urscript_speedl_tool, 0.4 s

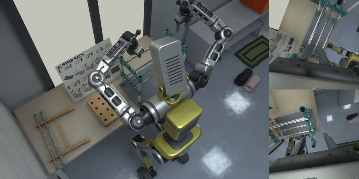R 296 1164 1191, 0 100 0, 79 0 61, 64. L 15 1217 1018, 22 95 24, 76 -1 -65, 30. Base. Camera 1573, 0 85 53, 100 0 0

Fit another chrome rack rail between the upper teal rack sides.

speedl(in_tool([0.000, 0.000, 0.000, 0.00, 0.00, 0.00]), a=5) # right
rq_move(108) # right
speedl(in_tool([-0.235, -0.007, -0.057, 0.12, -0.03, -0.38]), a=5) # left
rq_move(186) # left
set_base([0.000, 0.000, 0.000])
